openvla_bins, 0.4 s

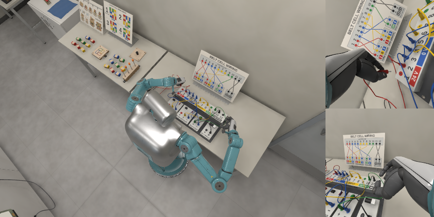R 434 95 1352, -41 -15 90, 69 -69 20, 9, tips 17 30 106, 18 64 108, 7 44 75. L 151 -209 1596, 7 14 99, -88 48 0, 0, tips 16 -35 125, 17 -57 126, 6 -45 63. Base. Camera 2387, -13 -39 -91

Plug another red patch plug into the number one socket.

128 128 128 128 128 128 23 128 128 128 128 128 128 128 128 128 146 140 171 168 103 141 1 128 128 128 128 128 128 128 128 128 128 128 128
